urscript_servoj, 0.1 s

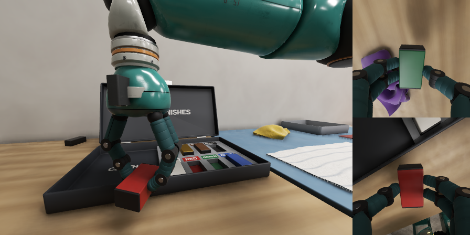R joints 107 23 -68 105 -92 96 21, 348 87 85, -1 0 -100, -11 -99 0, 31, tips 0 -24 145, 12 24 146, -12 24 146. L joints 91 124 -87 100 -71 74 -1, 332 599 104, 0 1 -100, 100 8 0, 31, tips 0 24 145, 12 -24 146, -12 -24 147. Torso joints 419. Base. Camera 193 12 191, 98 14 -14, 14 -99 0
servoj([1.8745, 0.3953, -1.1883, 1.8359, -1.5996, 1.6781, 0.3724]) # right
rq_move(192) # right
set_thumb([0.000, -0.024, 0.145]) # right
set_index([0.012, 0.024, 0.146]) # right
set_middle([-0.012, 0.024, 0.146]) # right
servoj([1.5861, 2.1677, -1.5230, 1.7464, -1.2398, 1.2833, -0.0180]) # left
rq_move(192) # left
set_thumb([0.000, 0.024, 0.145]) # left
set_index([0.012, -0.024, 0.146]) # left
set_middle([-0.012, -0.024, 0.147]) # left
set_torso([0.419])
set_base([0.000, 0.000, 0.0000])

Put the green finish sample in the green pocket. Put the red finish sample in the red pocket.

servoj([1.8470, 0.5074, -1.1797, 1.7877, -1.5983, 1.6748, 0.0263]) # right
rq_move(223) # right
set_thumb([0.000, -0.014, 0.142]) # right
set_index([0.012, 0.015, 0.144]) # right
set_middle([-0.012, 0.015, 0.144]) # right
servoj([1.5814, 2.1347, -1.4455, 1.9043, -1.2732, 1.2903, 0.0692]) # left
rq_move(222) # left
set_thumb([0.000, 0.015, 0.143]) # left
set_index([0.012, -0.017, 0.144]) # left
set_middle([-0.012, -0.016, 0.145]) # left
